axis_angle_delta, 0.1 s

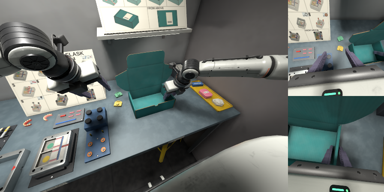R 488 -332 828, 36 -1 -93, -4 -100 0, 28. L 516 34 975, 48 -21 -85, -5 -98 21, 80. Base. Head -22 44. Camera 146 -31 1253, 67 -27 -69, -38 -93 0

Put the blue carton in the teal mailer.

right position: 0.0 0.0 0.6; rotation: -0.86 0.03 0.51 0.1
left position: 0.0 0.0 0.0; rotation: 0.72 0.50 0.49 0.1
base: 0.0 0.0 0.0
